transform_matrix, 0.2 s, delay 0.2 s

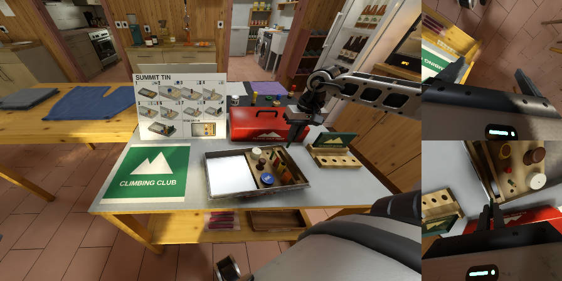R 347 -473 123, 0 -1 -100, 45 89 -1, 8. L 320 340 188, 0 0 -100, 0 100 0, 110. Base. Head -24 43. Camera 115 -34 471, 67 -30 -68, -41 -91 0
right matrix: -0.895 0.447 0.001 0.347 0.447 0.895 -0.006 -0.473 -0.004 -0.005 -1.000 0.123; gripper: 0.008
left matrix: -1.000 -0.001 0.000 0.320 -0.001 1.000 0.000 0.340 0.000 0.000 -1.000 0.188; gripper: 0.110
base: 0.000 0.000 0.000
head: -0.424 0.750

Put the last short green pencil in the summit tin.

right matrix: -0.958 0.287 0.002 0.378 0.287 0.958 -0.003 -0.422 -0.003 -0.002 -1.000 0.109; gripper: 0.000
